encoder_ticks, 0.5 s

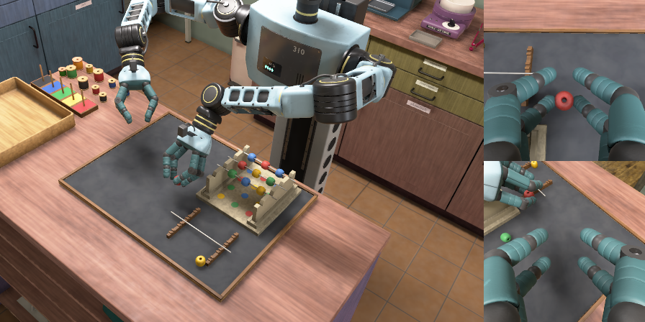R joints 59 86 -57 124 -76 42 -109, 488 -213 160, 50 61 -62, 77 -64 0, 33, tips 19 -25 131, 19 24 131, -19 24 131, -19 -24 131. L joints 107 9 -113 101 -124 72 14, 540 -29 95, 71 1 -71, 0 -100 0, 16, tips 19 16 131, 19 -16 131, -19 -17 131, -19 17 132. Torso joints 684. Base. Camera 1174 576 949, -62 -41 -67, -61 79 8
2714,3024,1402,3459,1181,2529,813,33,19,-25,131,19,24,131,-19,24,131,-19,-24,131,3268,2149,759,3201,635,2864,2208,16,19,16,131,19,-16,131,-19,-17,131,-19,17,132,684,0,0,2048

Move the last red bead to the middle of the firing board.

2714,3024,1402,3459,1181,2529,813,33,19,-25,131,19,25,131,-19,24,131,-19,-24,131,3198,2074,725,3158,576,2866,2276,17,19,16,131,19,-17,131,-19,-11,129,-19,12,130,684,0,0,2048
